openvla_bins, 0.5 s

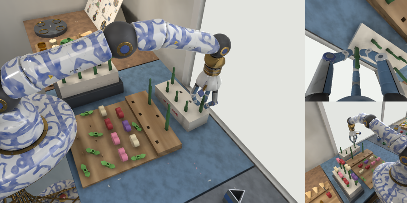R 196 3 960, -6 72 69, -53 -61 59, 21, tips 0 -19 146, 16 9 147, -17 10 146. Base. Camera 792, 4 -70 -71

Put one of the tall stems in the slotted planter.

101 97 109 128 132 129 44 128 128 128 130 129 127 128 128 128 128 128 128
